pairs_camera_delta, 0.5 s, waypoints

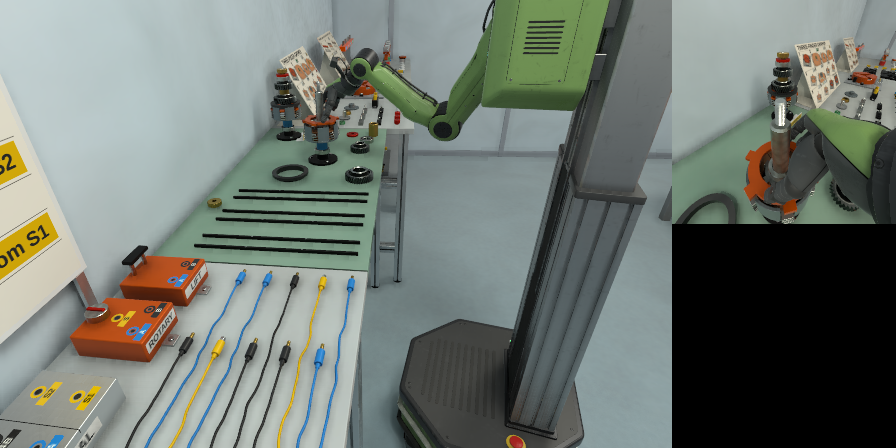R -46 -348 1274, -47 81 34, -21 -48 85, 51, tips 15 3 125, 16 93 126, 7 45 63, -10 42 56. Base. Camera 1303, -4 -86 -51

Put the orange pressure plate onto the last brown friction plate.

position x=+1 y=+9 z=+6 rotation rx=-1.1 ry=+0.4 rz=+1.7 grip=-15 thumb thumb_x=+0 thumb_y=+3 thumb_z=+0 index index_x=-1 index_y=-5 index_z=+0 middle middle_x=+0 middle_y=-2 middle_z=+8 ring ring_x=+0 ring_y=-2 ring_z=+6
